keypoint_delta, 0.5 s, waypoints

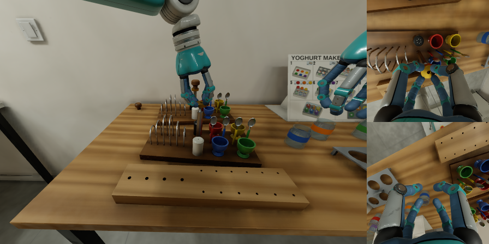R 307 95 221, 1 100 1, -35 -1 93, 34, tips 0 -23 123, 24 0 123, 0 24 123, -23 0 123. L 46 121 325, 27 96 -3, 75 -20 63, 20, tips 0 16 121, 18 0 122, 0 -18 122, -18 0 122. Base. Head 0 30. Camera 286, 0 50 86, 100 0 0

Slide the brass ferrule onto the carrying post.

R500500500501500496498500504t500501499i500500500m500499500r500500500 L500510500488504490511498509t500494497i487501494m499512495r512501494 B500500500
